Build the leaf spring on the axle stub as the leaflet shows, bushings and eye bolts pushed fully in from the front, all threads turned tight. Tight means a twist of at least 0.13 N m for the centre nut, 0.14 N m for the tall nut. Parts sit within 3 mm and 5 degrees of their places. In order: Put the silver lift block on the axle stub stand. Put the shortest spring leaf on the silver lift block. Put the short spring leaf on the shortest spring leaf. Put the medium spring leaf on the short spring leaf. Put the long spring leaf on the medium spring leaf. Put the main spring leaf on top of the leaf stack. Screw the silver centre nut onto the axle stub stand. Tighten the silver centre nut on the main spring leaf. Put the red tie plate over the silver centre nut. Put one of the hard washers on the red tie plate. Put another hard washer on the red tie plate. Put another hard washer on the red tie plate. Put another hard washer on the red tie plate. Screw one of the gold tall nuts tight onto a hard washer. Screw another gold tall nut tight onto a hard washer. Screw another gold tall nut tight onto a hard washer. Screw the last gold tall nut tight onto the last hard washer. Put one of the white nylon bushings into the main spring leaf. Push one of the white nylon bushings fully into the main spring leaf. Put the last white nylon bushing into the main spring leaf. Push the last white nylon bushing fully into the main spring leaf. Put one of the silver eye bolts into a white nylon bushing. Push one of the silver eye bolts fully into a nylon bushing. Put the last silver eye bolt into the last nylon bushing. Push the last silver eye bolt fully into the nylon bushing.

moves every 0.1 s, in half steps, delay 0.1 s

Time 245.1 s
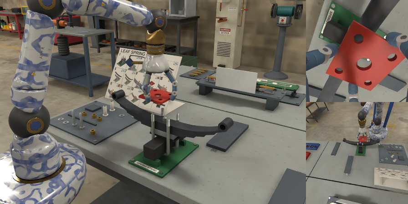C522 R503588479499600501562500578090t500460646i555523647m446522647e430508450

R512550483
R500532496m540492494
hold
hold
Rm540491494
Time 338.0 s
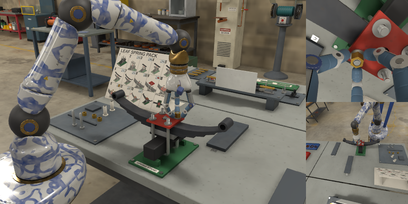C522 R521603477500600500411500545025t500480646i518510647m482511646e449516451

R500500500500496500500t500504500i495498500m504498500
Rt500504500i495497500m504497500
Rt500502500i500500499m502499500
R500500500500508500500t500503498i493496496m505497497
R500500500500544500500t500507496i488493493m509494494
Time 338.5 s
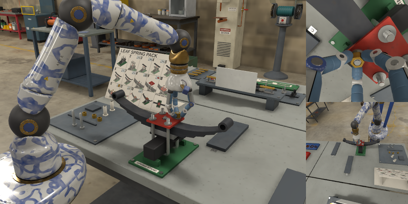C522 R521603477500600500406500535017t500484647i514508648m486509647e449516451

R500500500500582500500
R500500500500602500500m509494495
R500498500498606500500t500508496i487494493m510494494
R500498500498606500500t500509496i486493492m511493494
R500498500500606500500i485493492m512493494
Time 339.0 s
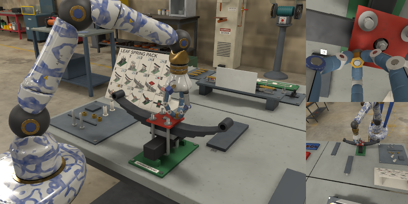C522 R521603477500600500450500586015t500485646i514507647m487508646e448516453

R500498500500606498500e492500521
R500498502500606498500
R500498502500606500500m512493493
R502498500500606500500
R502498500498606500500
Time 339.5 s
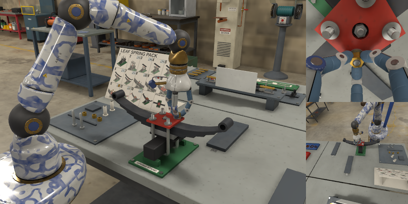C522 R521603477500600501542499591014t500485646i513507646m486507646e446516458

R500498500498606498500
R500498500500604498500
R500498500500604498500
R500498500500606500500
R500498502500606500500
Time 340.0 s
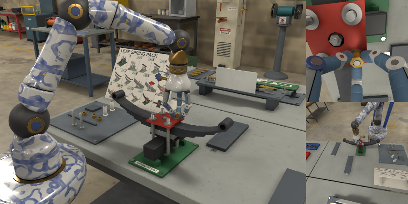C522 R521603477500600500598500518014t500485646i513507646m487507646e445517462

R500498500500606498500
R500498500498606498500
R500498500498606498500
R500498500500598498500t500507497i490494495m510495495
R500498502500564498500t500503499i497498499m504499499
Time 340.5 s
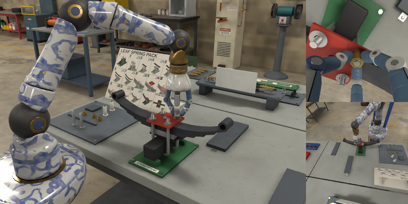C522 R521603477500600500570500429014t500485646i512507646m486507646e444518467

R500496500t500499500i501500500m499500500
R500496500500504500500t500498500i501501500m499500500
R500498500i501501499m499500499
Rt500498499i502501499m498501499
Rt500495500i506503500m495503500
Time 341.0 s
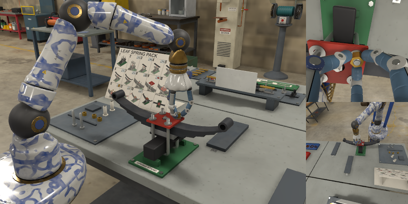C522 R521603477500600500547500412019t500483646i515509647m484509646e443519469

Rt500495500m495503500
R500500500m497502500
Rt500498500m499501500
R500500500500494500500
R500500500500462500500
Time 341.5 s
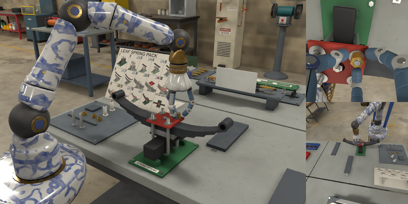C522 R521603477500600500548500412030t500477646i520511647m480512646e443519469

R500500500500426502500
R500500498500408502500
R500500498500404502500
R500500500500404500500
R500500500500410500500
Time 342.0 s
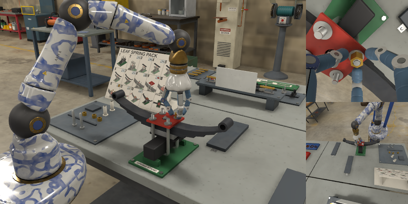C522 R521603477500600500593500464030t500477646i520511647m480512646e445518465

R500500500500444502500e502500496
R500500500500478502500
hold
hold
R500498498
hold
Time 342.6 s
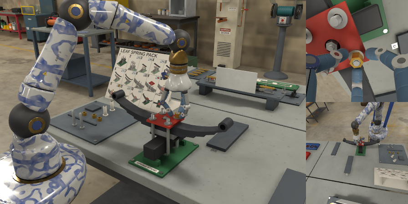C522 R521603477500600500600500498030t500477646i520511647m480512646e445517463

hold
R500498498
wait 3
R500500500500484500500
R500500500500470500500
R500500500500476500500
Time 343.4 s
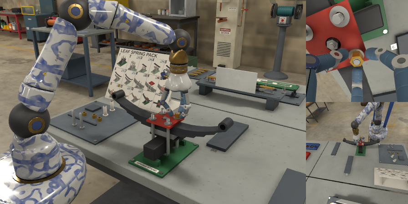C522 R521603477500600500600500505030t500477646i520511647m480512646e445517463

hold
hold
hold
Rt500504501i495497500m503498501
hold
Rt500504500i495497499m504498500
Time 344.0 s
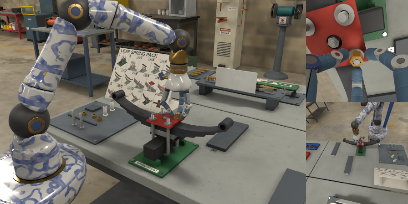C522 R521603477500600500599500512027t500479647i518510647m481511647e445517462

Rt500506500i495497500m505497500
Rt500506500i495498500m505497500
Rt500505500i495498500m505497500
R500500498t500500499i500500499m505497499
Rt500509496i489493494m510494494
Rt500524486i472483479m527484480
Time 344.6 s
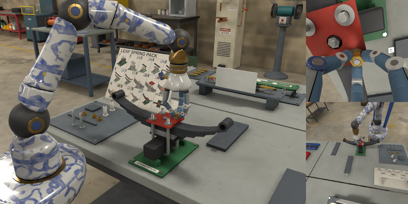C522 R521603477500600500599500512016t500484648i514508648m486508648e445517462

Rt500534476i460477463m537478464
R500498500500516500500t500529482i466481471m532482473
R500498500500544500500t500527483i467481472m531482474
R500498500500564498500
R500498500500572498500
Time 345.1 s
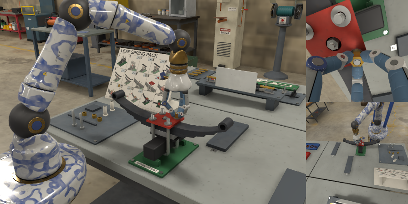C522 R521603477500600500600500498012t500486646i513507646m488507646e445517463

R500498500500568498500
R500498500500558500500
R500496500500550500500
R502496500500548500500
R502496500500548498500
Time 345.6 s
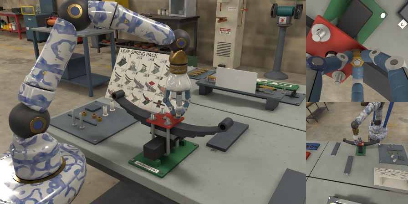C522 R521603477500600500583500444012t500486646i513506646m489508646e444518466

R502496500500548498500t500530480i462480467m533478469
R502496500500548498500t500534476i459479461m536476464
R502496500500548500500t500536472i456478455m538474458
R502496500500548500500
R502496502500548498500m536474459
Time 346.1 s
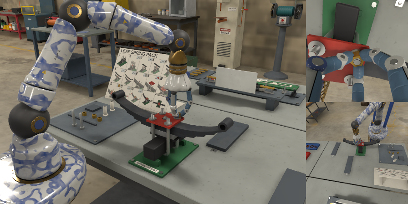C522 R520603477500600500552500415012t500486646i514505646m491509646e444518468

R502496502498548498500t501536473i455480456m535473459
R504496500498548500500
R504496500500538500500t501535473i454482455m533470460
R504494500500520498500
Rt501535473i452485455m532468460
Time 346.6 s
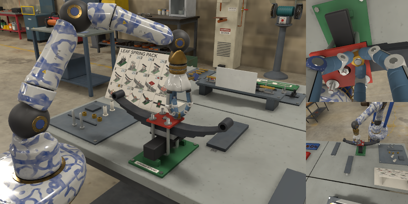C522 R520603477500600500514500401012t500487646i516502646m493511645e443519471

Rt501535474m531468461
R506494499t501535474i452486455m531467460
R506494499500508500500t501535474i451486455
R506494499500522500500t502535474m531467460
R506494499500534498500t502535474i451487454m530466460
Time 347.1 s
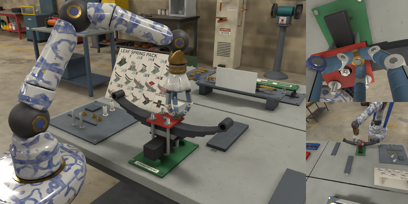C522 R520603477500600500509500400012t500487646i516502646m493511645e443520471

R504494498500540498500t502535474e496506516
R504494498500532498500t502535474m530465460
R506494499498516500500t502535474i450488454
Rt502535474m529464460
Rt502535474i450489454
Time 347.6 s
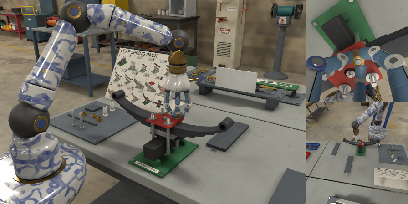C522 R520603477500600500485500401012t500487646i516502646m493511645e442521474

R504494498t503535474i450489453m529463459
R504494498500496498500t501519489i466491477m522478479
R504494498500486500500t500499500i500499500m501500500
R504494498500476500500i501500500m499500500
R504494498500472500500t500499500i501501500m499501500
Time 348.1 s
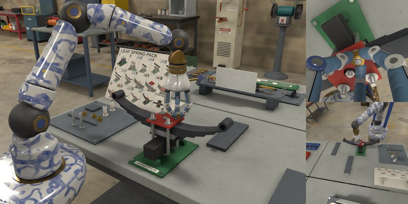C522 R520603477500600500489499401014t500485646i517502647m493512646e442521474

R502496498500456500500t500499500i501501500m500500499
R500498498500430502500t500499499i502501500m500500499
R500500498500410502500t500493499i505506500m492502499
R500500498500402500500t500492500i504507500m489501500
R500500500500402500500t500494501i502507500m489500500
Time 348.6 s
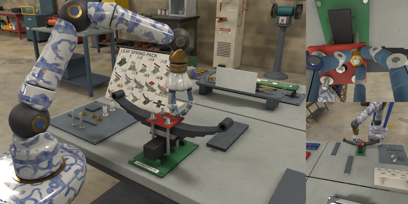C522 R521603477500600499539500408022t500481646i519504647m488514646e443519470

R500498500500404502500t500499501m495499501
R500500500500404502500m499498501
R500500500500402502500i500501500
R500500500502402502500
R500500500502402502500
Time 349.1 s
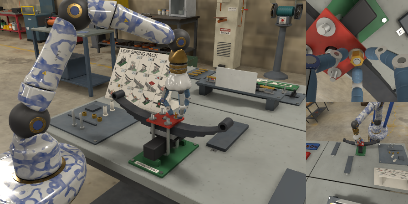C522 R521603477501600499596499473032t500476647i521511647m479512647e444517464

R500500498500424500500
R500500500500462500500
hold
hold
hold
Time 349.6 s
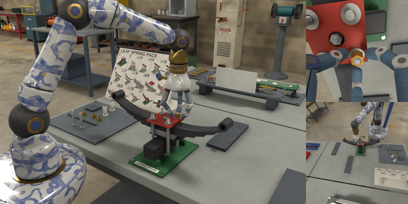C522 R521603477500600500597500525031t500476647i521511647m479512647e445516461

R500498500500500500500
R500494500
R500476500
R498456502500498500500t500498500i502501500m498501500
R487436509500494500500t500497500i503502500m497501500
R474430521500492500500t500497500i502502500
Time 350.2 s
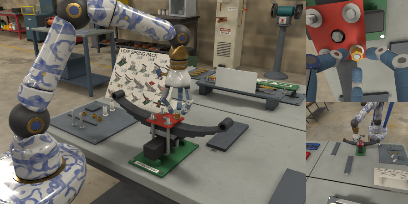C522 R521598477500600500597500525032t500476647i521512647m479512647e444516460

R451446543500490500500
R431470561500488502500
R420488570500488502500
R416496570500488500500
R416500572500488500500
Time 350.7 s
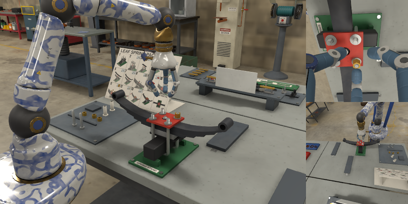C522 R507587489500600500594500534038t500473647i523513647m477513647e434511458

R416500572500488502500
R418500572500488502500
R418500570500490502500
R416500570502490502500
R416500572502488500500
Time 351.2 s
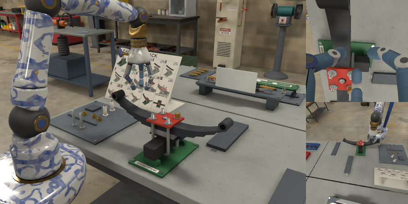C522 R485587507501600500590500544038t500473647i523514647m477513647e424508457

R418500572500488500500
R418500572500488502500
R418500572502488502500
R416500570502488502500
R416506570502488500500
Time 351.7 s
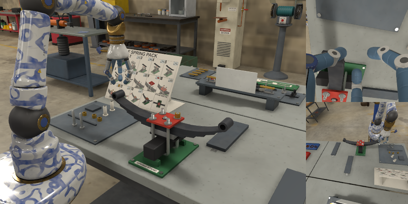C522 R463587526501600500584500554038t500473647i523514647m477513647e420508460

R418514570500488500500
R421522568500488500500
R423536567502486502500
R429554561502484502500
R438568552500484500500e485522551
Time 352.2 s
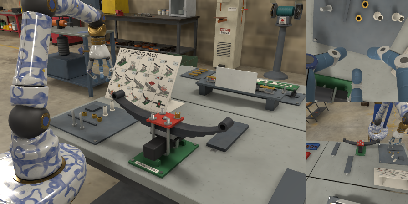C522 R442591544501600500578500563038t500473647i523514647m477513647e417511469

R452582541502484500500
R463594532502484500500
R476600520502486502500
R485600513502488502500
R493584505502492500500
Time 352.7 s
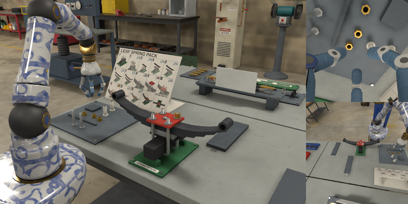C522 R430613554500600500568500573038t500473647i523514647m477513647e415518482

R498562500500494500500
R500534498
hold
hold
hold
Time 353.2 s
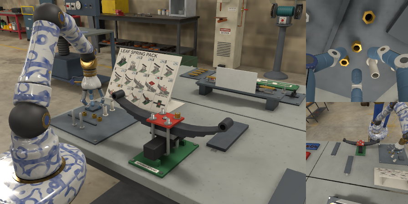C522 R429627555500600500565500576038t500473647i523514647m477513647e416522488

R500520500502498500500
R498538498500496500500
R498542498500494500500
R498536500
R500530500
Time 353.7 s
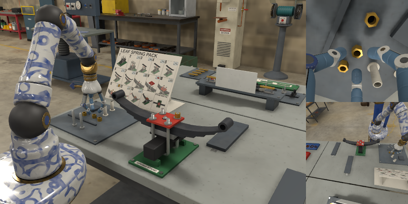C522 R428633555500600500563500578038t500473647i523514647m477513647e417524490

R500524500
R500514498
hold
R500500500
Rt500503500i497498500m504498500
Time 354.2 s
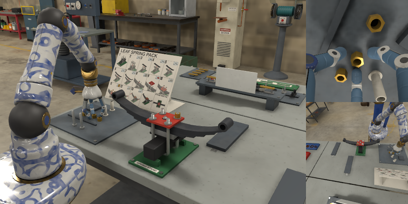C522 R428639555500600500562500578038t500473647i523514647m477513647e417526493

Rt500506500i495497500m506497500
hold
Rt500506500i495497500m506497500
Rt500506500i495497500m506497500
Rt500506500i495497500m506497500
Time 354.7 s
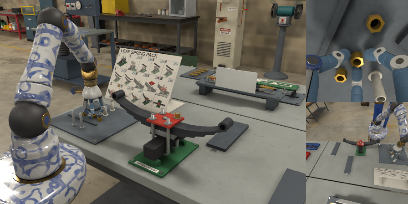C522 R428639555500600500562500578024t500480647i518510647m483510647e417526493

Rt500506500i495497500m506497500
Rt500501499i498499499m502499499
Rt500507496i491495494m509494494
Rt500512493i483490490m517490489
Rt500516491i479488487m521488486
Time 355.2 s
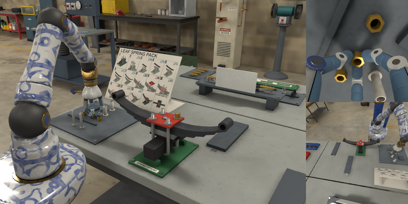C522 R428639555500600500562500578015t500485646i514508646m487508647e417526493

Ri480489488m519488487
Ri480490488
Rt500514493
Rm518488488
R500494500500498500500
R500472500500494500500
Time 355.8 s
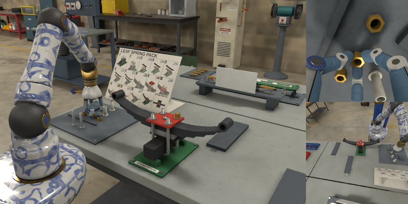C522 R428639555500600500562500578013t500485646i514507646m488507646e417526493

R500444500500488500500
R500416500500478500500
R500398500500468500500
R502390498500464500500
R507392495498462500500
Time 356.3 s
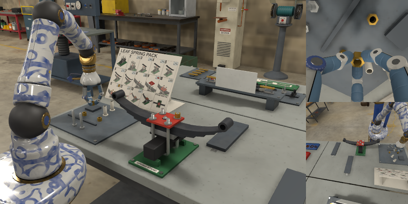C522 R428620555500600501546499589013t500485646i514507646m488507646e417520485

R513398489498460500500
R522408482500460500500
R531418475500462502500i479491488m518487488
R537430468498462502500
R546442460498460500500
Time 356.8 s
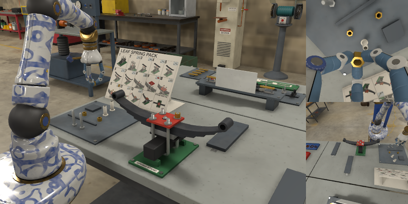C522 R434595550500600501512499599013t500485646i514508646m488507646e418514474

R553452453500460500500
R562462446500462500500
R570472441498462500500
R579484434498462500500
R584492428498462500500
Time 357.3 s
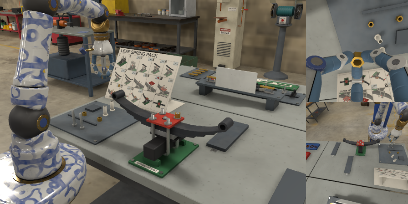C522 R449585537500600501477499597013t500485646i514508646m488507646e421509463

R586496424500462500500
R584498424500462500500
R582500424500462500500
R581500420498462498500
R577500415498462498500
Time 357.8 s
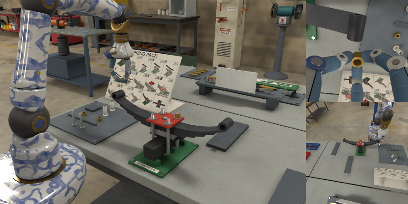C522 R471584517499600501445499584013t500485646i514508646m488507646e423507455

R571498411498462500500
R566498408500462500500
R562500404500462500500
R556500401498462498500
R552502403498462498500
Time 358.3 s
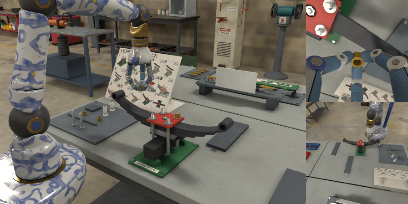C522 R489584493499600501420499560013t500485646i514508646m488507646e425507449

R545516414498462500500
R535534431500464500500
R522548460500472500500
R508550483498478498500
R502534498498474498500
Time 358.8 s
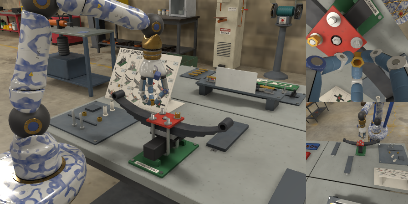C522 R499592476499600501406499534013t500485646i514508646m488507646e427507446

R500512500500468500500
R500500500500478500500
hold
hold
R500498500500500500500
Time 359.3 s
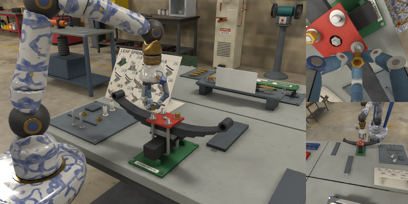C522 R499595476500600500402500517013t500485646i514508646m488507646e428507447

hold
R500500500500498500500
R500504500500490500500
R500508500500480500500
R500510498500472500500
R500512498500468500500
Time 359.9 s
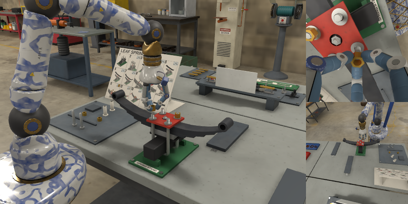C522 R499596476500600500400500507013t500485646i514508646m488507646e429507447

R500510498500470500500
R500508500500476500500
R500510500500486500500
R500516500
R500518500
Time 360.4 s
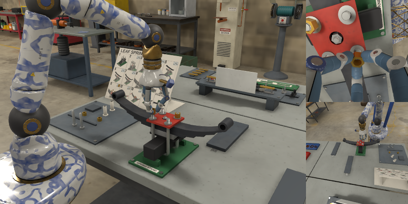C522 R499599475500600500401500487013t500485646i514508646m488507646e430507447

R500518500
R500512500
hold
hold
R500502500500544500500i480491488m517488488
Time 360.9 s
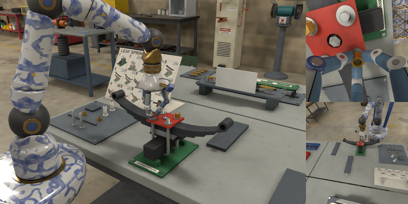C522 R499602475500600500401500487013t500486646i514508646m488507646e431508447

R500502500500588500500t501512494i482492490m516489490
R500502500500608500500t501511495i483492491m515489491
R500502500500610500500i484493491m514490491
R500502500500612500500t501510495m513490492
R500502500498612500500i484494492
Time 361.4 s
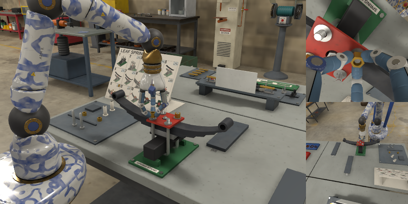C522 R499602475500600500421500561014t500485646i514508646m488507646e430508448

R500502500498612500500i485494492
R500502500500610500500m513491492
R500502500500610498500m512491493
R500502500500610500500t501510496
R500500500500612500500
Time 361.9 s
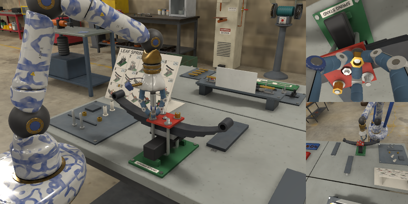C522 R499602475501600500508500600014t500485646i514508646m488507646e429508449

R500500500500612500500
R500502502500612500500
R500502502500610500500i486495493
R500500502500608498500
R500500500500610498500
